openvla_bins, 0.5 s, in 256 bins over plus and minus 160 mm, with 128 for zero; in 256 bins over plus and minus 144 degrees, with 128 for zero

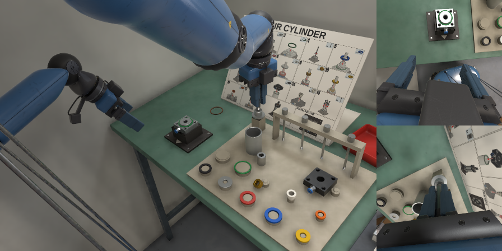R 206 -74 875, 15 77 62, 88 -39 27, 12. L -160 -25 846, 58 47 67, 44 50 -74, 94. Base. Camera 1431, -15 -77 -61

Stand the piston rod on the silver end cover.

101 94 103 127 127 127 18 128 128 128 128 128 128 255 128 128 128
